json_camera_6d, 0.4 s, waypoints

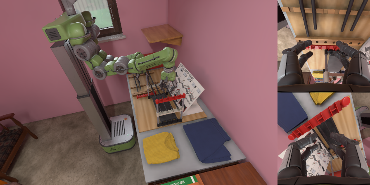R 202 -26 917, 12 74 66, -94 -13 32, 33, tips 19 -24 146, 18 25 146, -18 25 147, -18 -25 147. L 46 -117 1368, 17 89 42, 98 -21 6, 64, tips 18 40 147, 18 -40 146, -18 -40 146, -18 40 147. Base. Camera 952, -13 -74 -66
{"right": {"position": [0.202, -0.026, 0.917], "rotation": [-0.325, 0.661, -0.676, -0.938, -0.131, 0.322], "gripper": 0.033, "thumb": [0.019, -0.024, 0.146], "index": [0.018, 0.025, 0.146], "middle": [-0.018, 0.025, 0.147], "ring": [-0.018, -0.025, 0.147]}, "left": {"position": [0.046, -0.117, 1.368], "rotation": [-0.141, -0.401, 0.905, 0.976, -0.212, 0.058], "gripper": 0.064, "thumb": [0.018, 0.040, 0.147], "index": [0.018, -0.040, 0.146], "middle": [-0.018, -0.040, 0.146], "ring": [-0.018, 0.040, 0.147]}, "base": [0.000, 0.000, 0.000]}

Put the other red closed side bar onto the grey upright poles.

{"right": {"position": [0.180, -0.008, 0.962], "rotation": [0.132, 0.644, -0.753, -0.982, 0.186, -0.013], "gripper": 0.033, "thumb": [0.019, -0.025, 0.146], "index": [0.018, 0.025, 0.146], "middle": [-0.018, 0.025, 0.147], "ring": [-0.018, -0.025, 0.147]}, "left": {"position": [0.072, -0.016, 1.309], "rotation": [-0.128, -0.328, 0.936, 0.973, -0.222, 0.056], "gripper": 0.065, "thumb": [0.018, 0.040, 0.147], "index": [0.018, -0.040, 0.146], "middle": [-0.018, -0.041, 0.146], "ring": [-0.018, 0.041, 0.147]}, "base": [0.000, 0.000, 0.000]}
